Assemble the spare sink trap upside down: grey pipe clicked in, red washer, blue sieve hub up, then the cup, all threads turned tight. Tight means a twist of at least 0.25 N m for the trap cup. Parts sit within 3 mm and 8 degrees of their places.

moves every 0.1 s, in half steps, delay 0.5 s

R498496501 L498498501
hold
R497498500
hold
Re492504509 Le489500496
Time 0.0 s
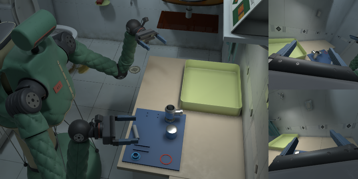C544 R499732433599507508509493401110e415847407 L527742585561507421422490439110e463853667

hold
R497498503e486502514 Le481500495
Re484502516 Le479500497
Re483500517 Le476496496
Re481502515 Le476498496
Re481500515 Le475496495
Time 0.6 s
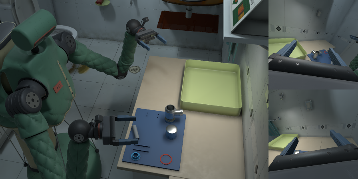C544 R499732432599507508509493401110e414847408 L527743585561507421422490439110e462853667

Re481498518 L498500501e472496494
Re478498521 Le469494494
Re474498522 Le468492495
Re472496523 Le466490494
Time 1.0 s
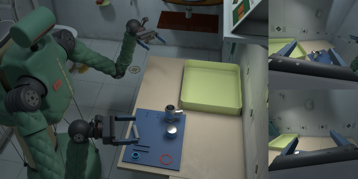C544 R499732433599507508508493401110e411847410 L527742585561507421422490439110e458852667

Re471496524 Le464490494
Re469494528 Le462486495
Re467492529 Le459484495
Re464490529 Le458484493
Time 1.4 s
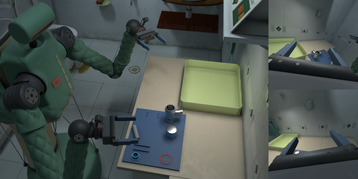C544 R499732433599507508509493401110e407846413 L527743585561507421422490439110e453851666

Re464488529 Le458482493
Re463488530 Le458480493
Re463486530 Le458478493
Re464484529 Le458478493
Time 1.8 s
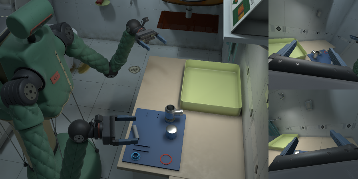C544 R499732433599507508509493401110e400845418 L527743585561507421422490439110e445848665

Re464482529 Le458476493
Re463480530 Le458474493
Re463480530 Le459474495
Re464478529 Le459472495
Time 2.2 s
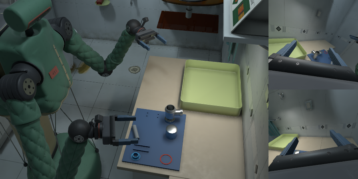C544 R499732433599507508509493401110e392842424 L527743585561507421422490439110e436844664

Re464478529 Le461472493
Re464476529 Le462470495
Re464474529 Le462468495
Re466472528 Le462468495
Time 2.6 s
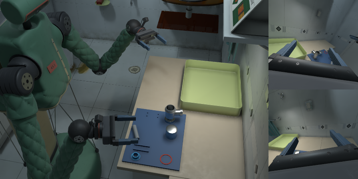C544 R499732433599507508509493401110e384838430 L527743585561507421422490439110e426839663

Re466472528 Le464468494
Re468470527 Le465466495
Re468470524 Le468466495
Re469468523 Le469466494
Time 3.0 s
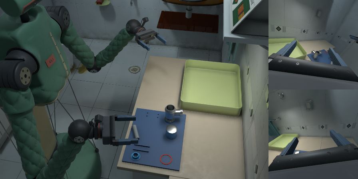C544 R499732433599507508509493401110e376833436 L527743585561507421422490439110e417833662

Re471468524 Le469466494
Re471466524 Le469464494
Re469464523 Le471462496
Re470464520 Le471462496
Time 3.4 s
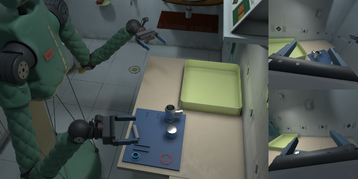C544 R499732433599507508508493401110e368827441 L527743585561507421422490439110e409826662

Re471462518 Le473462496
Re474464519 Le475462495
Re474462519 Le476462493
Re474460516 Le475460495
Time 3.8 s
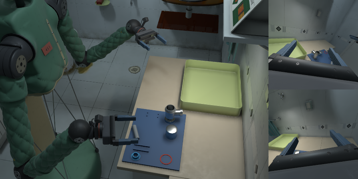C544 R499732433599507508509493401110e361820446 L527743585561507421422490439110e401818661

Re476460515 Le478460495
Re479464512 L497496500e482466497
Re485470510 L497496500e486470496
Re488474507 Le489474496
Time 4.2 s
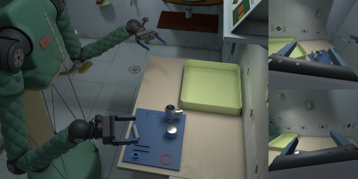C544 R499732433599507508509493401110e354812451 L527743585561507421422490439110e395810660

Re489476506 Le492476496
R498496501e491478505 Le493478498
Re494480505 Le493480498
R497496500e495484504 Le495484497
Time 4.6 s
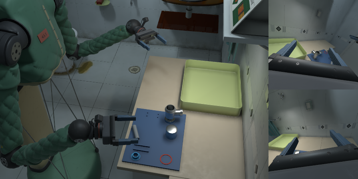C544 R499732433599507508509493401110e347804454 L527743585561507421422490439110e389802659

Re497486503
L498496501
Re498490501 Le502490499
hold
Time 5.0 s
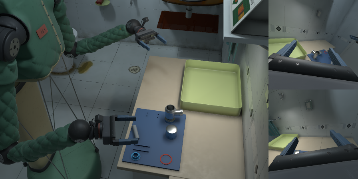C544 R499732433599507508509493401110e344799455 L527743585561507421422490439110e386797659

hold
hold
hold
hold
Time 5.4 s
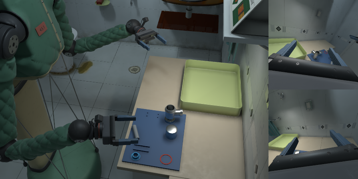C544 R499732433599507508509493401110e342796456 L526743585561507421422490439110e384794658

R488508520 L490510482515504487500
R479520543501498504500 L482524463535508474500
R469534567501498507500 L476536445555512460500
R464542582501498507500 L473544432566518451500
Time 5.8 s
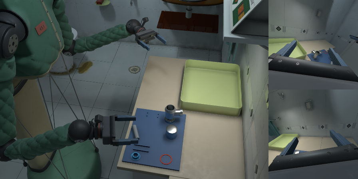C544 R499732433599507508509493401110e341795456 L527743585561507421422490439110e384793658

R460550590502498509500 L469548424571526447500
R460550590502498509500 L468548423572530446500
R461550589502496509500 L466548421572534446500
R460550587502496509500 L466546421568538447460e577472537
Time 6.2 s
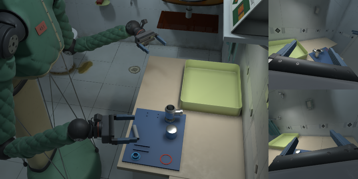C544 R497735437599508508509494401110e339795460 L525745581560511420420505441110e384792661

R460548584502498509500 L466546421565542449460e587470530
R459548585501498507500 L466546421563546451460e596470522
R459550588501496507500 L466546421563552451460e608468515
R459550588502496509500 L466546421562554452460
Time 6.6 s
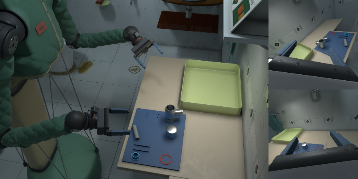C544 R489745455599514510510495401110e328796477 L519756566554530421424558470110e392787672

R459550585502496509500 L466546421558558455475
R460550584502498509500 L466546421555562457500
R461548581502498509500e450466556 L466546421554566458500
R466542575502498509500e453470528 L465546423552568460500
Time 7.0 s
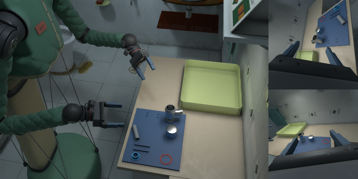C544 R482756473597520511512497401110e315792495 L513766549546548425453585525080e409781679

R472532557e463478502 L463548424548572463500e609468450
R477524542501498504500 L465550423546576465500e607466441
R485512523 L466552427543578467500e603464436
R492504509 L468554430540580470500e599462432
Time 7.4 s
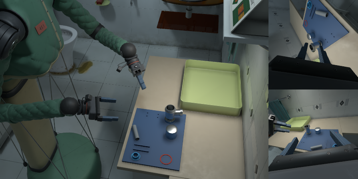C544 R473767492596526513514498401110e302785511 L506777533536565433502572570036e432775678

L471556443534576475500e583464434
L476556452529572479500e574462439
L483550470521554485500e565456459
L490540485514538491500e562452475
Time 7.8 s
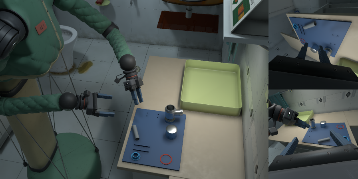C544 R468774505594530514515499401110e293779516 L499788517524578443556537574036e455768667

L495522497506518495500e544460490
L497510500e527472496
hold
L497498500501500502500
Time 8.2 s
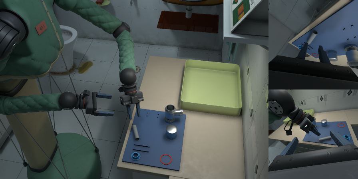C544 R467775506594531514515500401110e292779517 L494800505512588454593506537036e473761654

hold
hold
hold
hold
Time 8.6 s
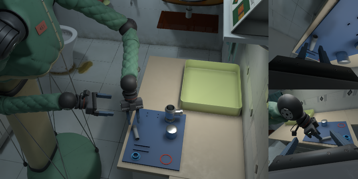C544 R467775506594531514515500401110e292779516 L493806503509590458598499520036e483753651

R497496500 L497496500
L496494498
R496496498
hold
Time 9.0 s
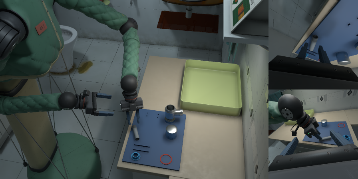C544 R467775506594531514515500401110e292779516 L493807503508591459598500520036e483752650

hold
hold
L500518500e510488500
L501538502e520478499
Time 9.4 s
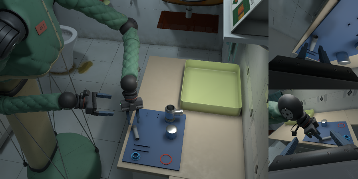C544 R467775506594531514515500401110e292779516 L493806503508591459598500520036e483752650

L501544502e526472497
L501540502e527470496
L498526501e525472495
L498514501e517480496
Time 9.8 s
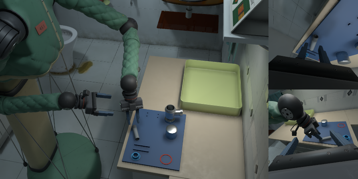C544 R467775506594531514515500401110e292778516 L493806503508591459598500520036e483752650

Le510488497
hold
hold
L497498500500500500464
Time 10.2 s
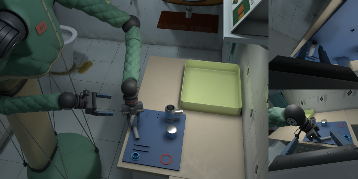C544 R467775506594531514515500401110e292778516 L493815503509591459598500520036e488747650

hold
hold
hold
L499498498
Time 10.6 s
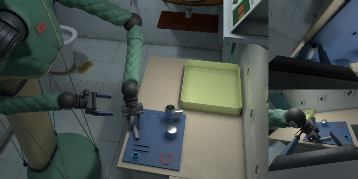C544 R467775506594531514515500401110e292778516 L493817503509591459598500520036e490744649

hold
hold
hold
L499476498497492505500
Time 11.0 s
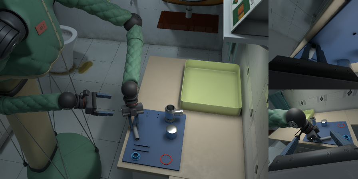C544 R467775506594531514515500401110e292778516 L493817503508591459598500520020e490744649

L500452500493482514500
L508432501486462530500
L518424503480444545500
L529422507478434555500
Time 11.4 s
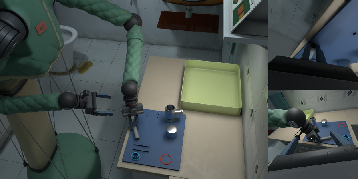C544 R467775506594531514515500401110e292778516 L493817503508591459598500520020e490744649

L536426509479436556500
L546430512483438558500
L549434512485438564500
L553436514488440567500
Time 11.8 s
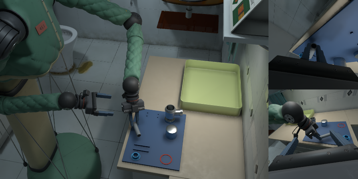C544 R467775506594531514515500401110e292778516 L494809503505589455593512534020e489744652

L554442515489444566500
L558440514492446569500
L560444516494448572500
L561448517497452572500
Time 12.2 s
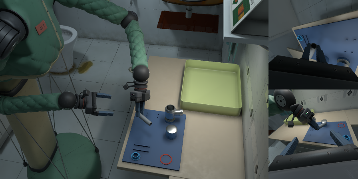C544 R467775506594531514515500401110e292778516 L502793506494581442556551565020e484746661

L562452519500454575500
L565456519501456577500
L568462519502458578500
L565476519505464576500
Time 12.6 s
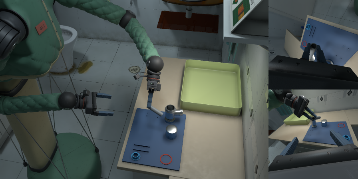C544 R467775506594531514515500401110e292778516 L514781509483570431494569572020e481747665

L558492517505470569500
L539508512506478555500
L517520504504486536500
L504516499502492519500
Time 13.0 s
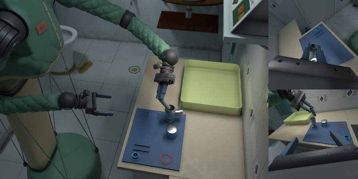C544 R467775506594531514515500401110e292778516 L528771513472557423437550560020e481747665

L499508498
hold
hold
hold
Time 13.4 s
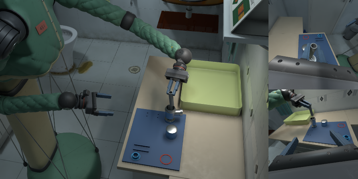C544 R467775506594531514515500401110e292778516 L540769517464544418410508543020e482748662

L496524498502500499500
L496548498
L494556499503500500500
L496546498
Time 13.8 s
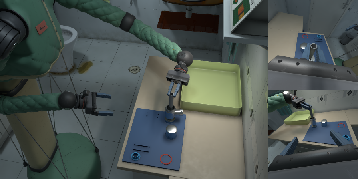C544 R467775506594531514515500401110e292778516 L541772517464542417408500540020e481749661

L497528500
L497510500
hold
hold
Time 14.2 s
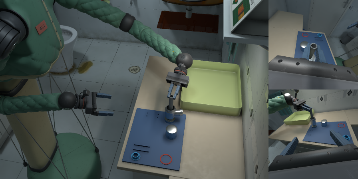C544 R467775506594531514515500401110e292778516 L541777517464542417408500540020e480750660

hold
L497498497
L497500497
L499504498
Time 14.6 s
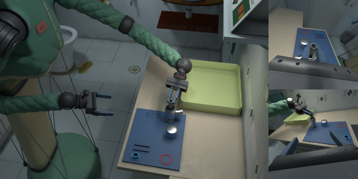C544 R467775506594531514515500401110e292778516 L541784517464543417408499540020e479753659

L499506498
L499506498
L496506498
hold
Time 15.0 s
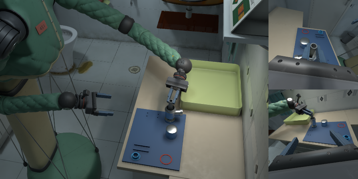C544 R467775506594531514515500401110e292778516 L540784517464543417408499540020e479753659

hold
hold
L499510498
L499522498
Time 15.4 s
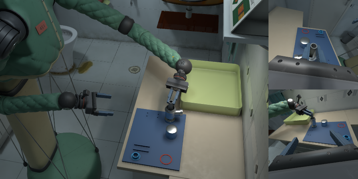C544 R467775506594531514515500401110e292778516 L541786517464543417408499540020e479753658

L497530500
L497532500
L497542500
L496550498
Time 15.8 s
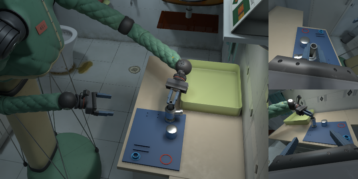C544 R467775506594531514515500401110e292778516 L540786517464543417408499540020e479753658

L497550497
hold
R503500497 L503496497502500499500
hold
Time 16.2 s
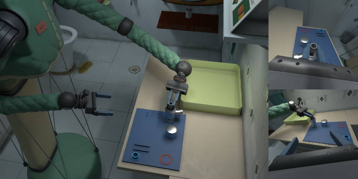C544 R466775506594531514515500401110e292778516 L541789518463541417408500540020e478755657

hold
hold
hold
L494488502501498494500
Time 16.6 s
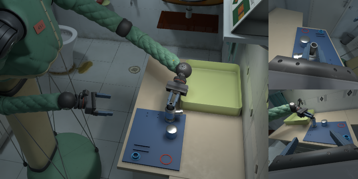C544 R466775506594531514515500401110e293779516 L541790517463539416409500541020e477756655

L493480504502500493500
L494482502501500494500
L496490501
hold
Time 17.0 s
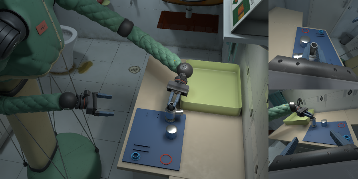C544 R467775506594531514515500401110e292779516 L541790517462539416409499541020e478756656

hold
L497494497
hold
hold
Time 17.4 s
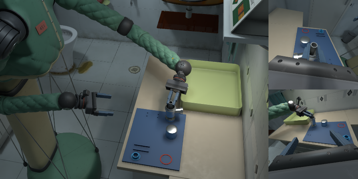C544 R467775506594531514515500401110e292778516 L541788518464542416409502540020e477755658

hold
L497502500
L497508500
L499510498
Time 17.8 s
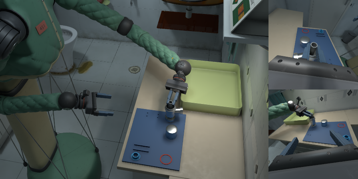C544 R467775506594531514515500401110e292778516 L540788518464541416409502540020e477755658

L499506498500500500524
hold
hold
hold
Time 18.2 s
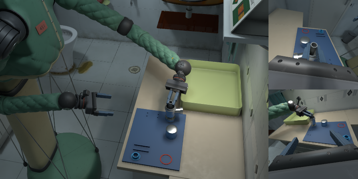C544 R467775506594531514515500401110e292778516 L540788518464541416409502540020e477755658

hold
hold
L497474497
L495452491
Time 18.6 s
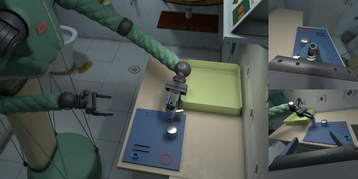C544 R467775506594531514515500401110e292778516 L540790518464541416409502540039e477756657

L492446462
L486458429
L484476405510496500500
L484498399520488499529
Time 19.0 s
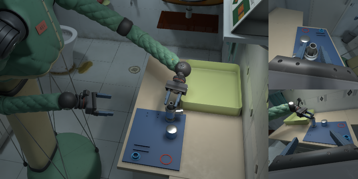C544 R467775506594531514515500401110e292778516 L540790518464541416409502540044e477756657

L486512401527482498500
L485518403532480497500
L489522408533478496500
L488528406533476496500
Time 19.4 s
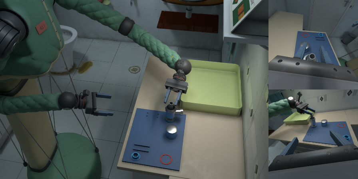C544 R467775506594531514515500401110e292778516 L539781510464541416409502541044e480754654

L489532408533476496500
L488536409535476495500
L489542411533474493500
L490546415531472493500
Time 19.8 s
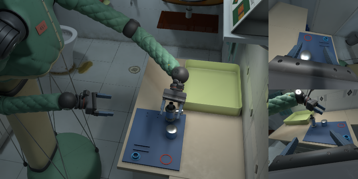C544 R467775506594531514515500401110e292778516 L537783489473556422405496530073e489749642

L491550430528474493500
L493552444525476492500
L496550464519482495500
L499538486513488497500
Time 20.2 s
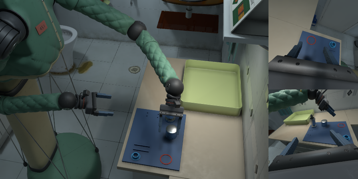C544 R467775506594531514515500401110e292778516 L535790470487574434401494512073e497743623

L499524498
L498508501502498499500
hold
L498498501
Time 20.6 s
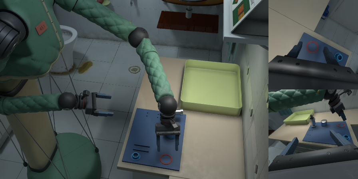C544 R467775506594531514515500401110e292778516 L533802454502587450400498492073e499741602

hold
hold
hold
hold
